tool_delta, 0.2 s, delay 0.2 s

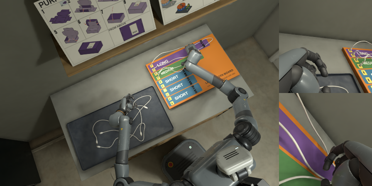R 293 1459 725, 32 94 10, -30 1 95, 7, tips 17 30 107, 25 63 109, 6 44 75, -13 40 66. L -103 1392 360, 72 64 26, 46 -17 -87, 9, tips 18 -28 107, 26 -64 109, 6 -44 74, -13 -40 67. Base. Camera 1508, -5 96 29, 100 5 0

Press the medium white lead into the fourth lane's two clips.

R490500486500500500499t500501500i500500500m500500500r500500500 L500500500500500500499t500500500i500500500m500500500r500501499 B500500500
